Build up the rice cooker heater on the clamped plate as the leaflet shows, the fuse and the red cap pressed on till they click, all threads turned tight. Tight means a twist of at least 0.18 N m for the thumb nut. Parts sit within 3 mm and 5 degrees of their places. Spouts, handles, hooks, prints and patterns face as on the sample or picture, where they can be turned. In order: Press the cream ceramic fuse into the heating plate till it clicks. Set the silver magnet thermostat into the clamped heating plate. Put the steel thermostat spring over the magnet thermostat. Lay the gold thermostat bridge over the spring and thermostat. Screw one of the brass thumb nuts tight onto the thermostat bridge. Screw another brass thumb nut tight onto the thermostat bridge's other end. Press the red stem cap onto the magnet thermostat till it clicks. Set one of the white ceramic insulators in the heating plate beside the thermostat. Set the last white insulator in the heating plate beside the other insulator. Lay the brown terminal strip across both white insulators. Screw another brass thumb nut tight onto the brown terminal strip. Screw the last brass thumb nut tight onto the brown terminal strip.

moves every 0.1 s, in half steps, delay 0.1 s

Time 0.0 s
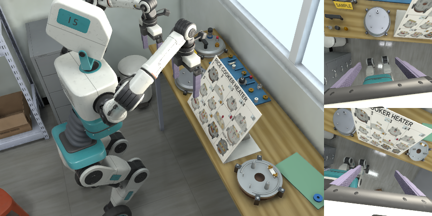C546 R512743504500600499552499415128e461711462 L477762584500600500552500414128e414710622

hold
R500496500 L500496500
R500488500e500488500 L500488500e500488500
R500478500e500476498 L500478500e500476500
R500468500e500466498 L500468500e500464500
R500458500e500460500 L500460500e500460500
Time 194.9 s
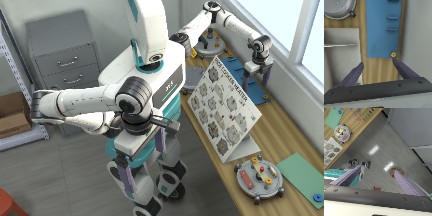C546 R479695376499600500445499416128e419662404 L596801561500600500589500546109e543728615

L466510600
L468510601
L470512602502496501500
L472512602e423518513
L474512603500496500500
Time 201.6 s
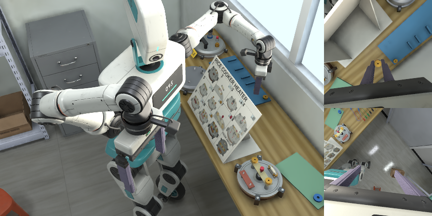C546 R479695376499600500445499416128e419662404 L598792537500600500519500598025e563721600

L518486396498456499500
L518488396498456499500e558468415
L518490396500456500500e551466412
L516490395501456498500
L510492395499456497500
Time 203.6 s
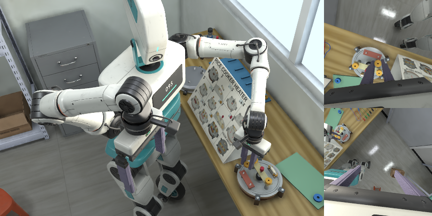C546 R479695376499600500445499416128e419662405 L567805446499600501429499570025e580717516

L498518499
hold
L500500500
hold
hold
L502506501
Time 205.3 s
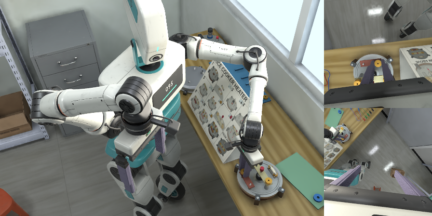C546 R479695376499600500445499416128e419662404 L567812446499600500485500599025e580722516

L501500498500610500500
L501500498500610500500
L501500498498610499500
L501500498500610500500
L501500498500610500500
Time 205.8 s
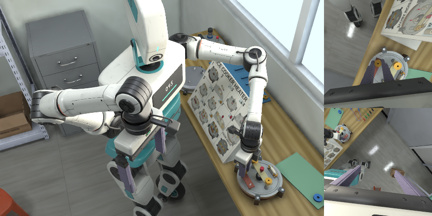C546 R479695376499600500445499416128e419662404 L567812445500600501578500563025e580723515

L499500497500610500500
L499500497500610500500
L498500499500610500500e499496497
L498500499500610500500
L498500499500612500500
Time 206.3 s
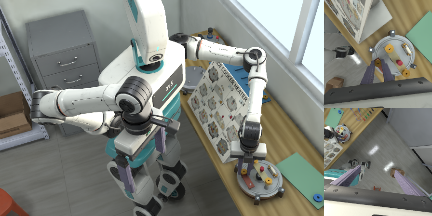C546 R479695376499600500445499416128e419662404 L567812445501600501594499465025e580723516

L498500499500612500500
L498500499500610500500
L498500499500610500500
L500500500502610501500
L500500500502610501500
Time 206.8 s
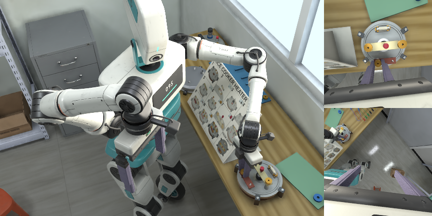C546 R479695376499600500445499416128e419662404 L567812446501600500517500401025e580724516

L500500500500610500500
L500500500500610500500
L500500500500610500500e501496498
L500500500500610500500
L500500500501610498500
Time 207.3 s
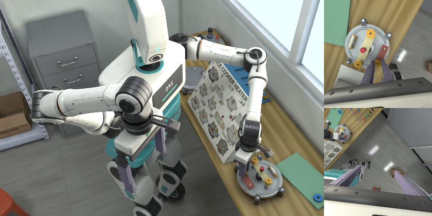C546 R479695376499600500445499416128e419662404 L567812446500600499424500436025e581724517

L500500500500604500500
L500500500500564500500
L500500500501522498500
hold
hold
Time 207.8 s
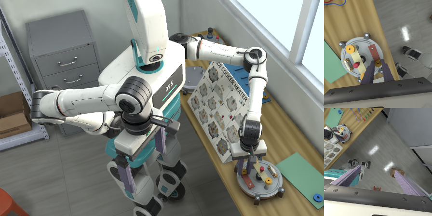C546 R479695376499600500445499416128e419662404 L567812446500600499401500490025e581725517

L500500500500500500514
hold
hold
hold
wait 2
L500500500500476500500
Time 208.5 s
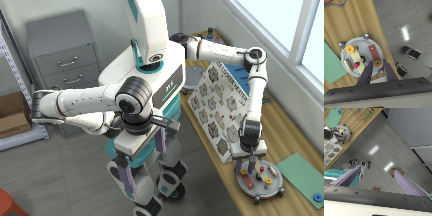C546 R479695376499600500445499416128e419662404 L567812446500600499401500490039e581725517

L500500500500430500500
L500500500500398500500
L498500499500390500500
L498500499500388500500e499494496
L500500500500388500500
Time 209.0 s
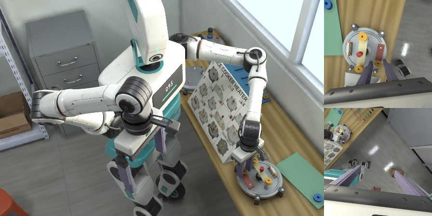C546 R479695376499600500445499416128e419662404 L567812446501600499435500424039e580724517

L501500498500388500500
L501500498500388500500
L500500500500388500500
L500500500500388500500e497492497
L498500499500388500500
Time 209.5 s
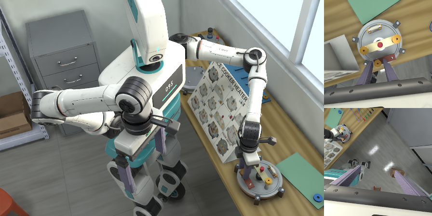C546 R479695376499600500445499416128e419662405 L567812445501600501534500406039e580724516

L501498498498388499500
L501500498498388499500
L500500500500388500500
L500500500500388500500
L502500501500388500500
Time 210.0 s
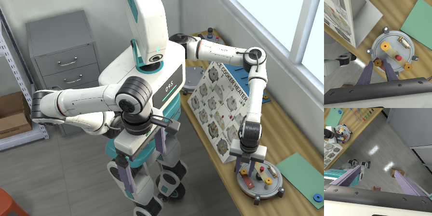C546 R479695376499600500445499416128e419662405 L567812445500600501599500484039e580723515

L502500501500388500500
L500500500501388498500e498490495
L500500500501388498500
L500500500498388499500
L500500500498388499500
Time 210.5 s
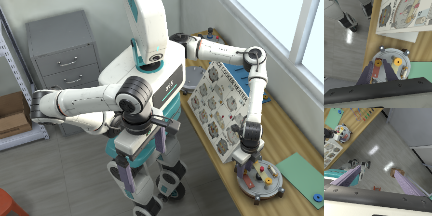C546 R479695376499600500445499416128e419662404 L567812445500600501562499578039e580722515

L502500501500388500500
L500500500500388500500
L499500502501388498500
L499500502501388498500e498488495
L500500500498388499500
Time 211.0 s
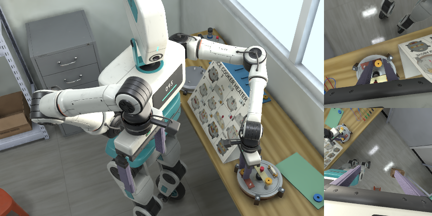C546 R479695376499600500445499416128e419662404 L567812445500600501463499593039e580721515

L500500500498414499500
L500500500500458500500
hold
hold
hold
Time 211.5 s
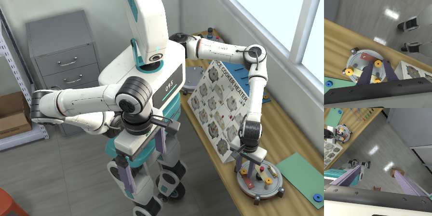C546 R479695376499600500445499416128e419661404 L567812445500600500422500563039e580720515

L499500502500500500481
hold
hold
hold
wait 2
L500500500500526500494
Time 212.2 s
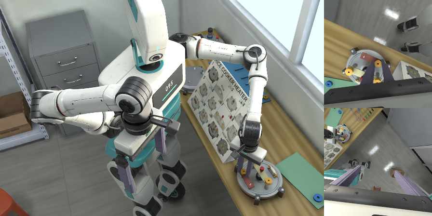C546 R479695376499600500445499416128e419661404 L567812446500600500422500563025e580720515

L500500500500570500500
L500500500500600500500
L500500500500608500500
L500500500500610500500
L500500500500610500500
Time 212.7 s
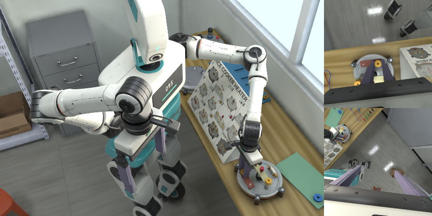C546 R479695376499600500445499416128e419661404 L567812446500600500487500599025e580722516

L500500500500610500500
L500500500500610500500
L500500500500610500500
L500500500500610500500e499498497
L500500500500610500500
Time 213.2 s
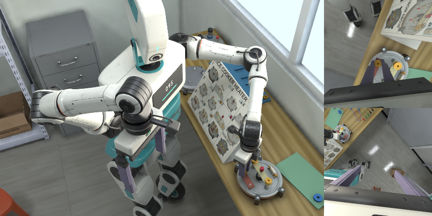C546 R479695376499600500445499416128e419662404 L567812446500600500579500562025e580723516

L500500500500612500500
L500500500500612500500
L500500500500610500500
L500500500500610500500
L500500500500610500500
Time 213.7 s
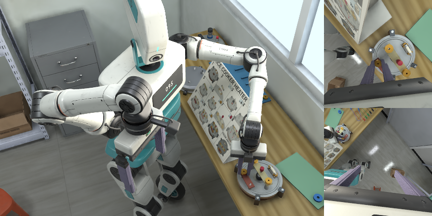C546 R479695376499600500445499416128e419662404 L567812446500600500593500463025e580724517

L500500500500610500500
L500500500500610500500
L500500500500610500500e501496498
L500500500500610500500
L500500500500610500500
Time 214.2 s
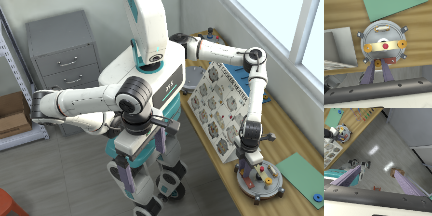C546 R479695376499600500445499416128e419662404 L567813446500600500515500401025e580724516

L500500500500610500500
L500500500500610500500
L500500500500610500500
L500500500500610500500
L500500500500610500500
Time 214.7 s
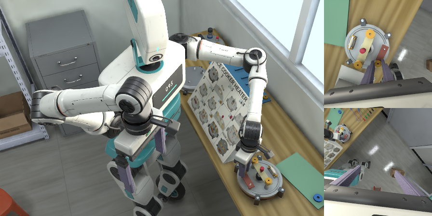C546 R479695376499600500445499416128e419662404 L567813446500600500423500437025e580725517

L500500500500586500500
L500500500500542500500
hold
hold
L500500500500500500514
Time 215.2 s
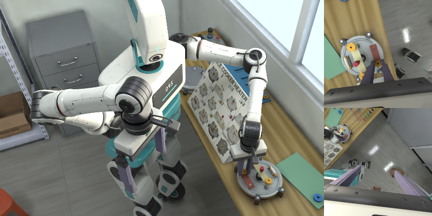C546 R479695376499600500445499416128e419662404 L567813446500600500402500481025e580725517

hold
hold
hold
L500500500500492500500
L500500500500454500500e501490498
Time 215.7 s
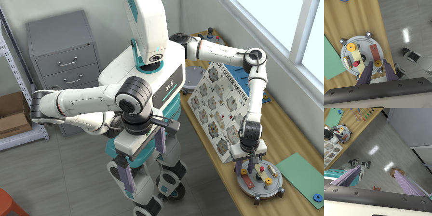C546 R479695376499600500445499416128e419662404 L567813446500600500402500479039e580725517

L500500500500412500500
L498498499500392500500
L500500500500388500500
L500500500500388500500
L500500500500388500500
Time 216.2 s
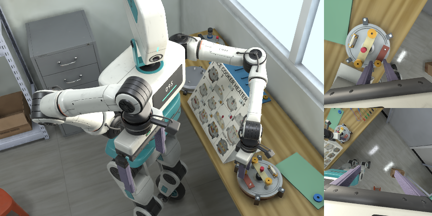C546 R479695376499600500445499416128e419662405 L567812446500600500460500408039e580724516

L500500500500388500500
L500500500498388499500
L500500500498388499500e500494500
L500500500500388500500
L500500500500388500500
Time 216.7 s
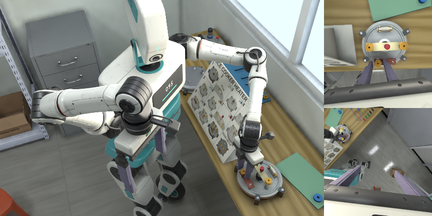C546 R479695376499600500445499416128e419662404 L567812445500600500560500420039e580724516

L500500500500388500500
L500500500500388500500
L500500500500388500500e499490502
L500500500498388499500
L500500500498388499500
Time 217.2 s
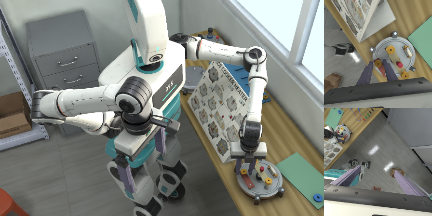C546 R479695376499600500445499416128e419662405 L567812445500600500599500514039e580722516

L500500500500388500500
L500500500500388500500
L500500500500388500500
L500500500500388500500
L500500500500388500500
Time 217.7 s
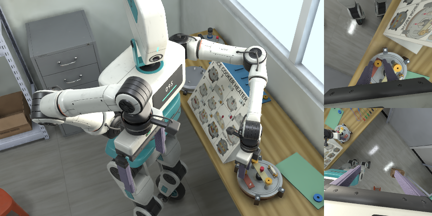C546 R479695376499600500445499416128e419662405 L567812446500600500537500593039e580722516

L500500500500388500500e498490495
L500500500500388500500
L500500500500388500500
L498500499500388500500
L500500500500396500500
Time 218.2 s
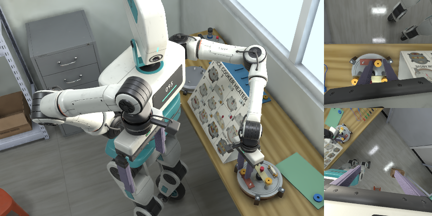C546 R479695376499600500445499416128e419662405 L567813446500600500437500578039e580721515

L500500500500434500500
hold
hold
hold
L500500500500500500481
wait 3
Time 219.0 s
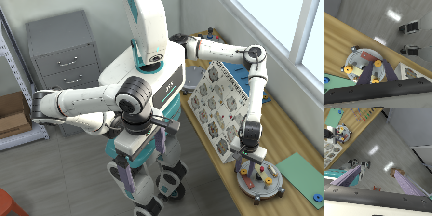C546 R479695376499600500445499416128e419662405 L567813445500600500417500556039e580720515

hold
hold
L500500500500524500500
L500500500500566500494
L500500500500596500500
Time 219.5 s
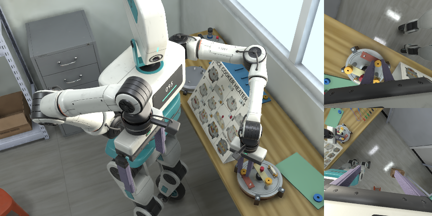C546 R479695376499600500445499416128e419662405 L567813446500600500426500567025e580721515

L500500500500604500500
L500500500500606500500
L500500500500606500500e500498500
L500500500500606500500
L500500500500606500500
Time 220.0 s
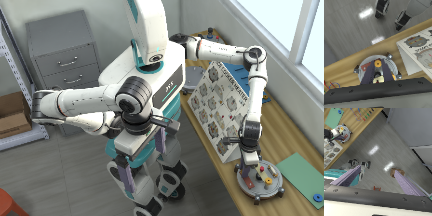C546 R479695376499600500445499416128e419662404 L567813446500600500515500599025e580722516

L500500500500606500500
L500500500500606500500
L500500500500606500500
L500500500500604500500
L500500500500604500500
